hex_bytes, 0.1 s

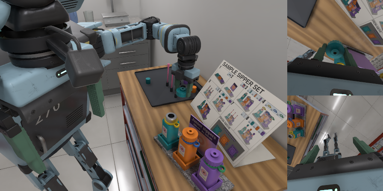R -113 199 193, 0 100 0, -48 0 -88, 110. L 162 454 675, -1 100 -1, 64 0 -77, 54. Base. Camera 658, -1 57 82, 100 2 0

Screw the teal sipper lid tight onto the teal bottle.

8008008008008008000006E08447FA7FB80869A9A5800800800
